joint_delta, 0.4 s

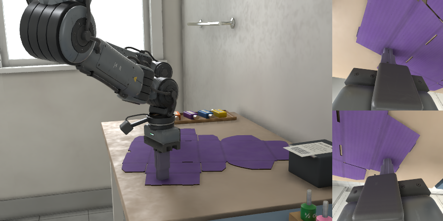R joints -27 3 -23 96 22 -69 12, 218 -130 815, 0 1 -100, -18 -98 -1, 0. L joints 13 -2 -10 58 -2 -71 -11, 477 173 815, 1 0 -100, -39 -92 0, 0. Torso joints 648. Base. Camera -390 -854 1182, 64 74 -21, 75 -66 -3

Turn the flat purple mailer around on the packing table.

R494504638508329489408501 L392490477619580478577505 T499 B500500500
